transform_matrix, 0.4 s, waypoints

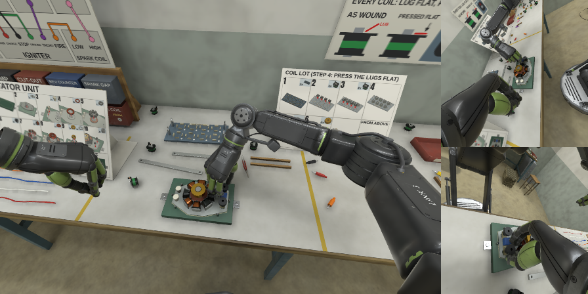R 431 -48 864, 1 1 -100, -71 71 0, 27, tips 16 25 124, 24 66 125, 6 67 125, -9 40 66, -21 39 59. L 360 248 1005, -1 0 -100, -35 93 0, 0, tips 16 -46 123, 24 -50 126, 6 -47 124, -10 -42 58, -22 -41 53. Base. Head -6 46. Camera 104 -5 1377, 69 -7 -72, -10 -100 0
right matrix: -0.708 -0.706 0.006 0.431 -0.706 0.708 0.012 -0.048 -0.013 0.004 -1.000 0.864; gripper: 0.027; thumb: 0.016 0.025 0.124; index: 0.024 0.066 0.125; middle: 0.006 0.067 0.125; ring: -0.009 0.040 0.066; little: -0.021 0.039 0.059
left matrix: -0.935 -0.355 -0.006 0.360 -0.355 0.935 0.002 0.248 0.005 0.004 -1.000 1.005; gripper: 0.000; thumb: 0.016 -0.046 0.123; index: 0.024 -0.050 0.126; middle: 0.006 -0.047 0.124; ring: -0.010 -0.042 0.058; little: -0.022 -0.041 0.053
base: 0.000 0.000 0.000
head: -0.099 0.799

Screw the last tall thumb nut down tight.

right matrix: -0.863 -0.505 0.010 0.431 -0.505 0.863 0.009 -0.049 -0.013 0.003 -1.000 0.863; gripper: 0.021; thumb: 0.015 0.024 0.124; index: 0.024 0.059 0.125; middle: 0.006 0.059 0.125; ring: -0.009 0.041 0.066
left matrix: -0.935 -0.355 -0.006 0.360 -0.355 0.935 0.001 0.247 0.005 0.003 -1.000 1.006; thumb: 0.016 -0.052 0.121; index: 0.023 -0.046 0.123; middle: 0.006 -0.045 0.123; ring: -0.010 -0.042 0.057
head: -0.099 0.801
